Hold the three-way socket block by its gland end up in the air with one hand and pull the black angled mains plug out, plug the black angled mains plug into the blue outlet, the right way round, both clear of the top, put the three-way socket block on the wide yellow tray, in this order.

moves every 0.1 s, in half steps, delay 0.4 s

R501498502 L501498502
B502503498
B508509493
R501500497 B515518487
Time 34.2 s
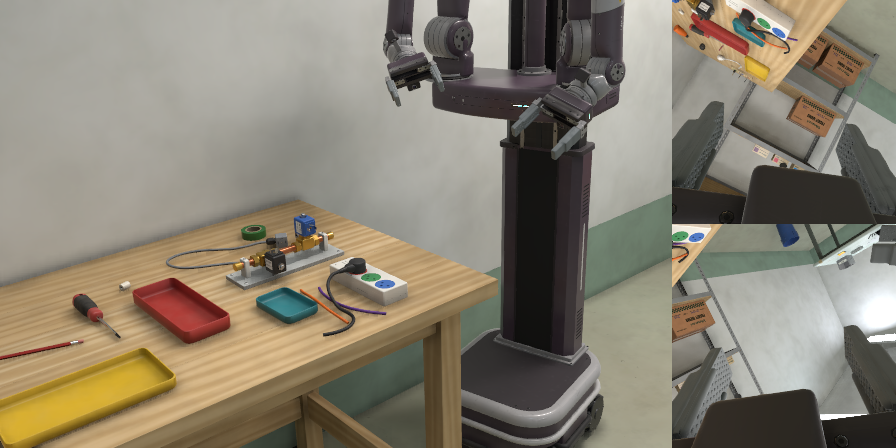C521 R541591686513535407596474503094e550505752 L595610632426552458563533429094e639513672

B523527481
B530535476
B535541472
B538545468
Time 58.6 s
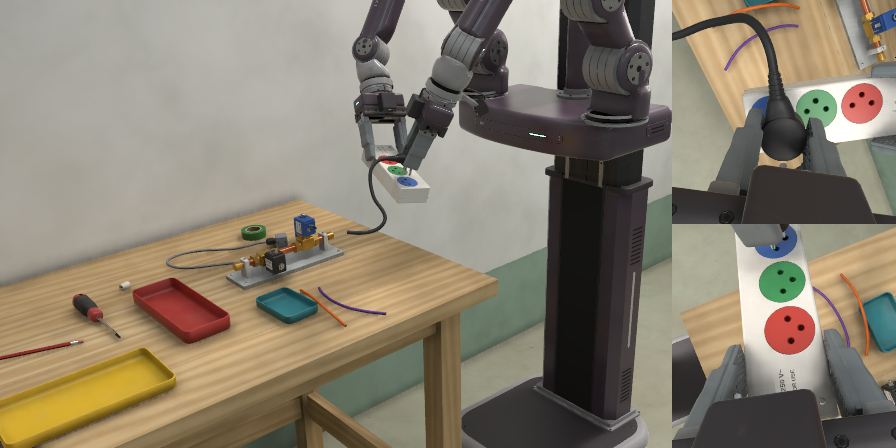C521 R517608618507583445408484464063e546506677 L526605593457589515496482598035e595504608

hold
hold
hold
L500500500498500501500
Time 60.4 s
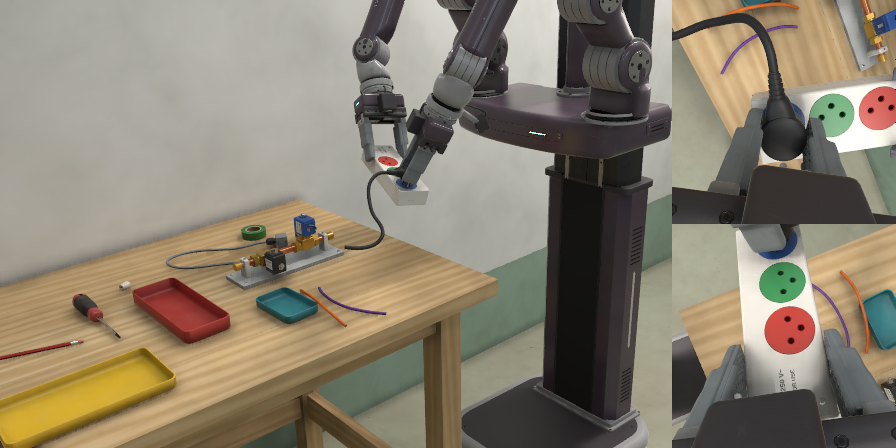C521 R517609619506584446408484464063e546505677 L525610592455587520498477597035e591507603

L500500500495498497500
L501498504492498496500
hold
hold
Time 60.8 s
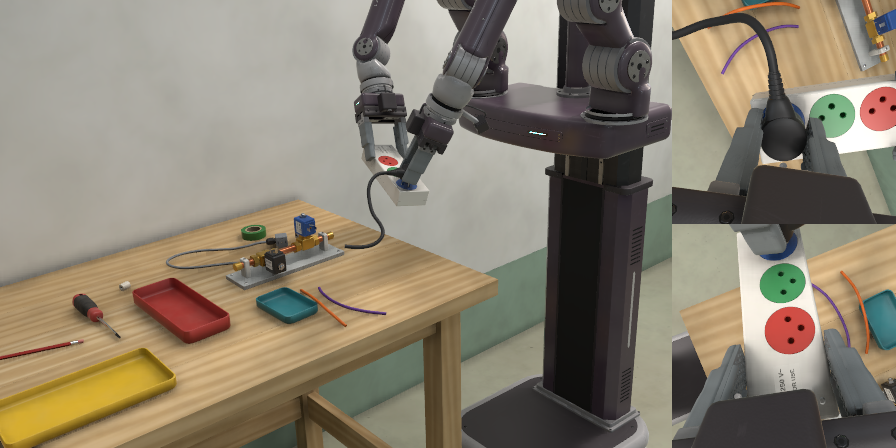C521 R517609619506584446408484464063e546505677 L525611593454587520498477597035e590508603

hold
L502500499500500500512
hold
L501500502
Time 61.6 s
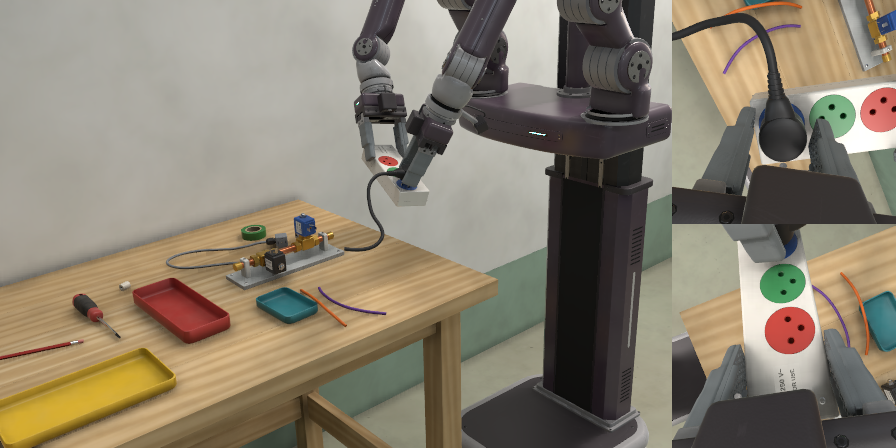C521 R517608618507583445408484464063e546505677 L525611592456588517497480598047e590507604

L520468497518494522500
L516472497520492527500
L508486499516490530500
Re499500503 L500498500513488534500e495512472
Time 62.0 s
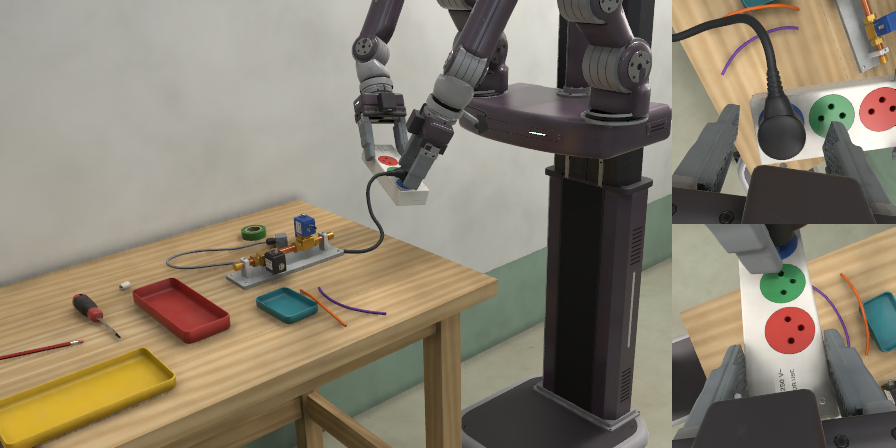C521 R517608619507583445408484464063e545505677 L525610592453587518497478597071e592507604

L496504501505486534500
L498506501498484532500
L503504503491484530500
L507500502482482529500
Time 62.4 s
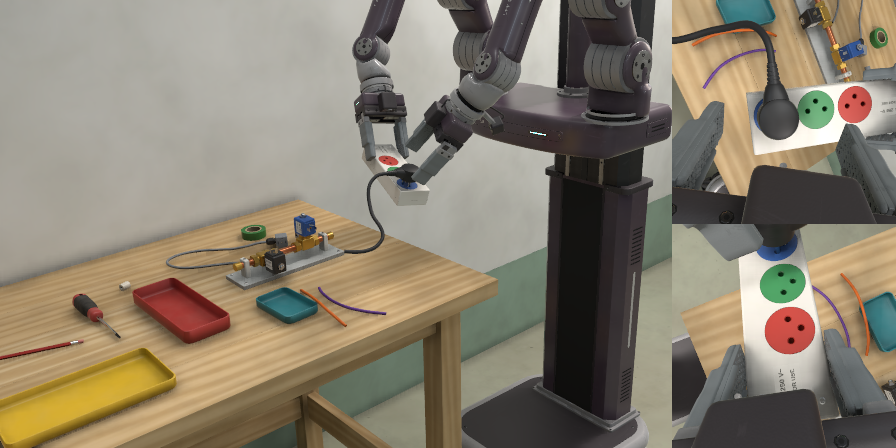C521 R517608619507583445408484464063e545505677 L528605592437573526497465593094e597506600

L511498503476482523500
Re499500503 L516496503472484518500e480512509
L518498504469486515500e479512513
L519498506466488511500e482514523
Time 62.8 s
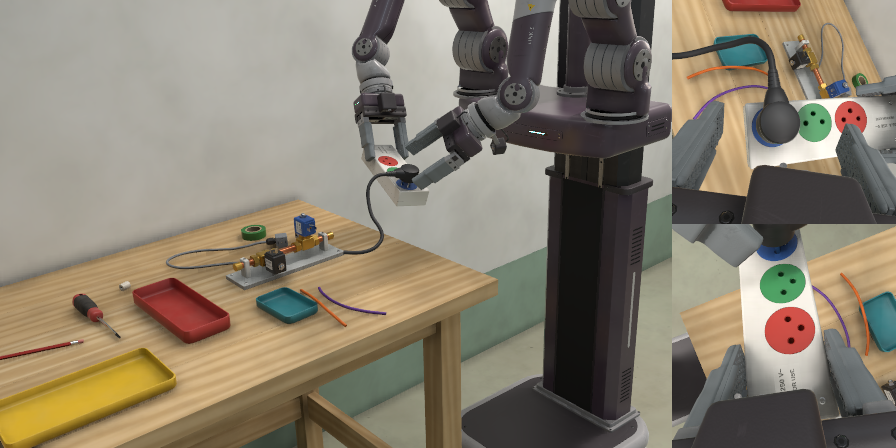C521 R517609618507583445408484464063e546505677 L528606592419555518496464593094e595509597

L518496509465490508500e484514528
Re495496497 L516498511464492506500e487516532
L514500510465494503500e485520530
L511502509465496501500e478522528
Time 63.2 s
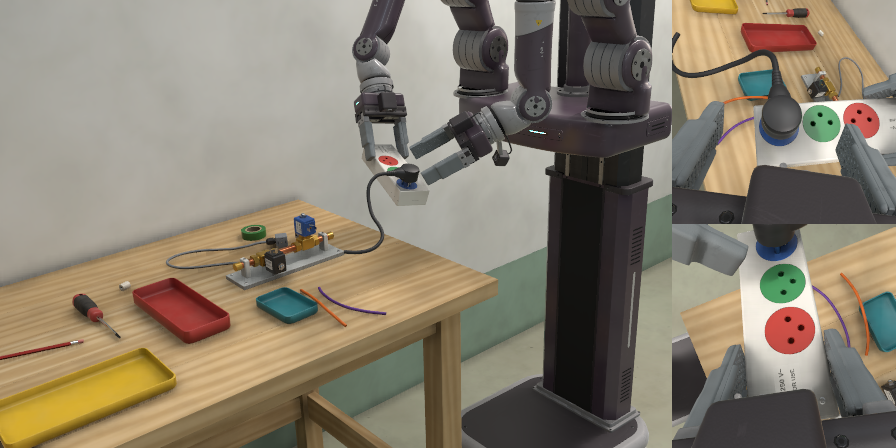C521 R517609619507583445408484464063e546505677 L531606592410544497488482598094e591512599

Re500504500 L508504510465496501500e475524532
L506504511465496501500
L506504511464496499500
L505504509464496499500
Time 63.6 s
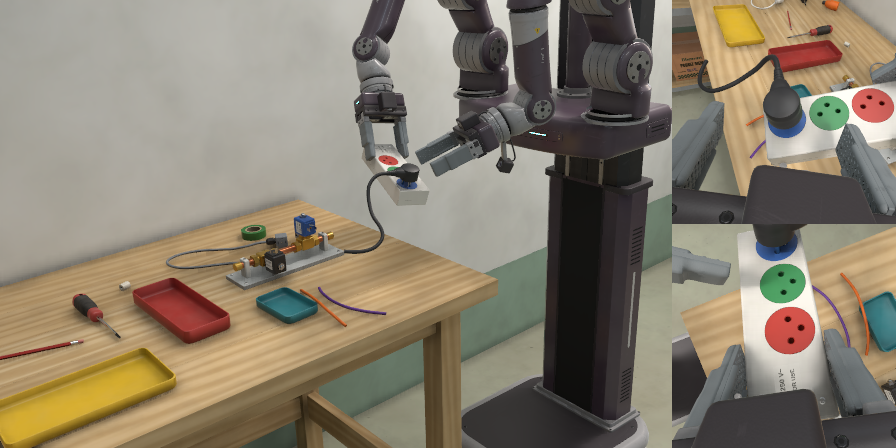C521 R517608619507583445408484464063e546505677 L534606594409537481483509598094e588515606

L503506509464498499500
L503506509463498497500
L503506508463496497500
L503506508463494497500
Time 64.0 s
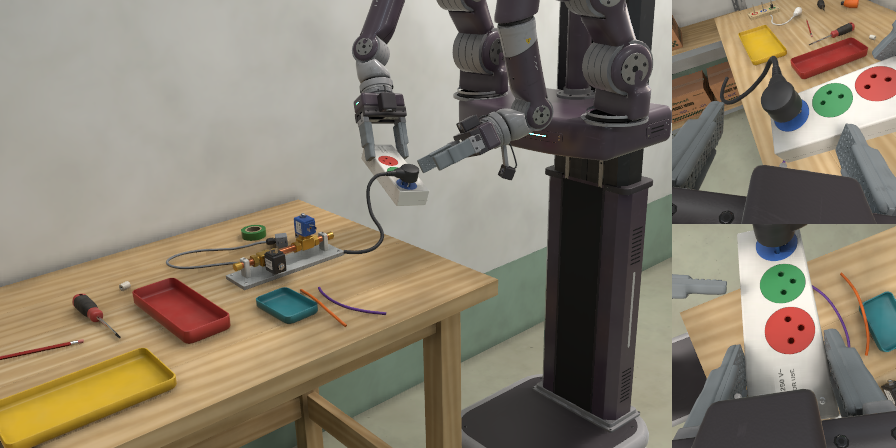C521 R517608619507583445408484464063e546505677 L535607596410531469480535592094e582521613

L503508508463494497500
L501508508465494497500
L501510508465494497500
L501510508466492499500
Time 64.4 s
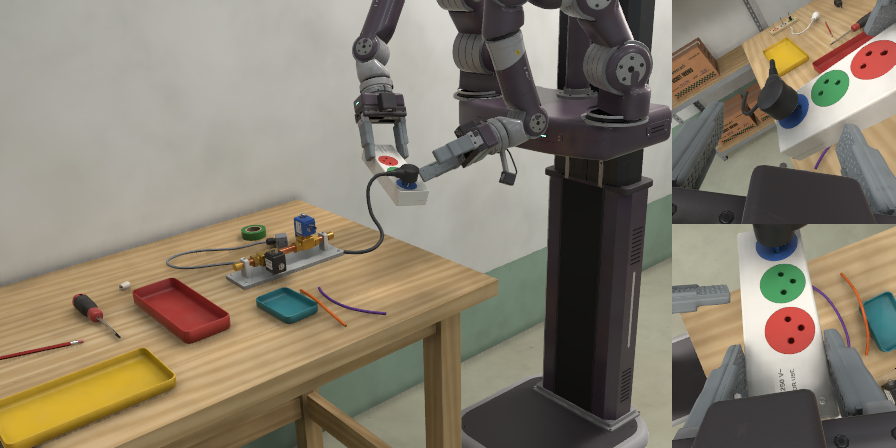C521 R517608619507583445408484464063e546505677 L535609597411522460479559578094e576528620

L500510506464492499500
L498510507466492499500
L498510507468490498500
L499508504472490499500
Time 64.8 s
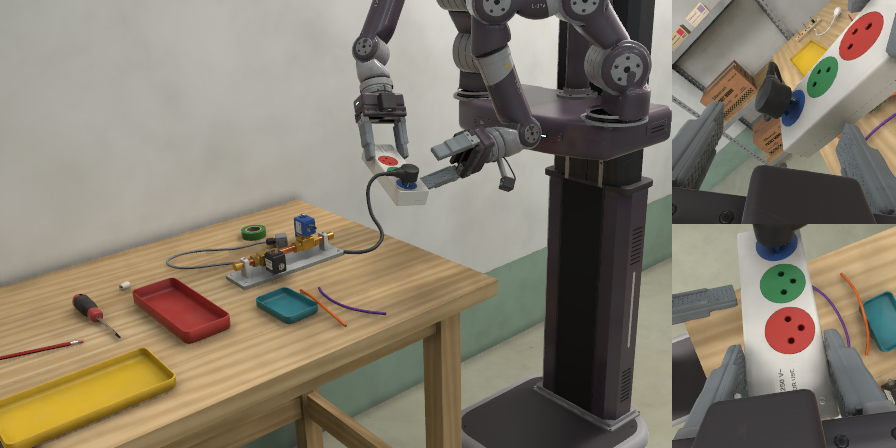C521 R517608619507583445408484464063e546505677 L535611599414512451478579558094e571537628

L499506504477490501500
L499504504484492501500
L501502502491496499500
hold
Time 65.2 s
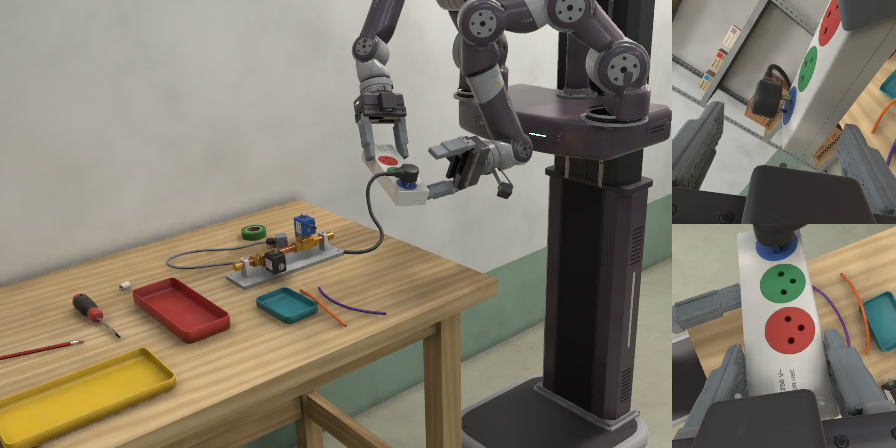C521 R517608619507583445408484464063e546505677 L535613600417499444477591534094e568547636

hold
hold
hold
L491498491
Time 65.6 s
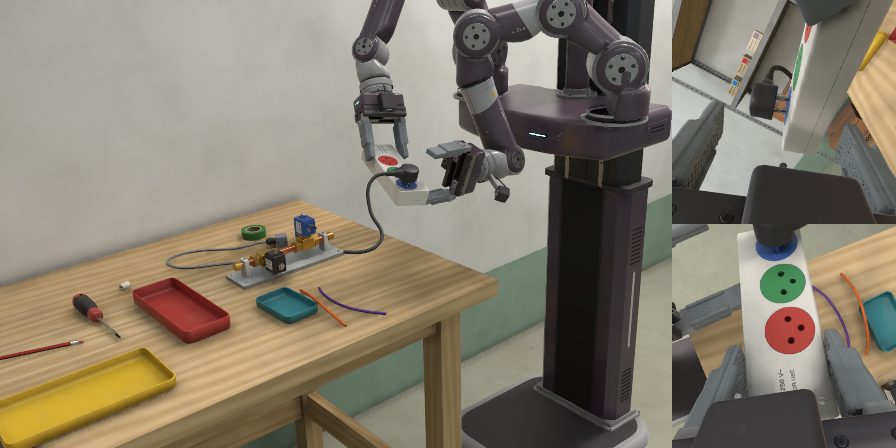C521 R517608619507583445408484464063e546505677 L534615601421492440475595520094e567553639

L474496479
L462494468
L454492463
L454492463
L457492466
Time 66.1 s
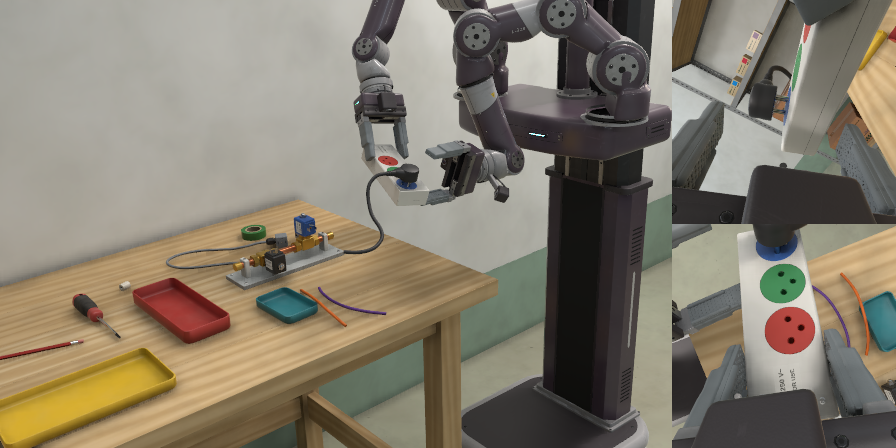C521 R517608619507583445408484464063e546505677 L533615600420492440476595520094e566552638

L466494473
L477496482500500500460
L491498491500500500460
L499502498500502500460
